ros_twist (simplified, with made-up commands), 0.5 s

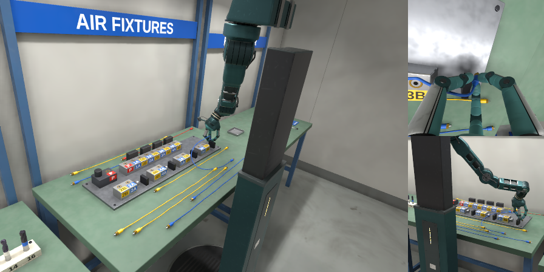R 373 -366 58, 14 -19 -97, -28 -95 14, 11, tips 0 -14 151, 11 6 151, -12 7 152. Base. Camera -393 875 730, 50 -76 -41, -80 -59 12

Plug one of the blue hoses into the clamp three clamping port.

twist: {linear: {x: 0.000, y: 0.000, z: 0.000}, angular: {x: 0.00, y: 0.00, z: 0.00}}
gripper: {position: 0.000}
thumb: {thumb_x: 0.000, thumb_y: 0.026, thumb_z: -0.013}
index: {index_x: -0.035, index_y: -0.019, index_z: -0.022}
middle: {middle_x: 0.033, middle_y: -0.019, middle_z: -0.022}
cmd_vel: {linear: {x: 0.000, y: 0.000}, angular: {z: 0.000}}
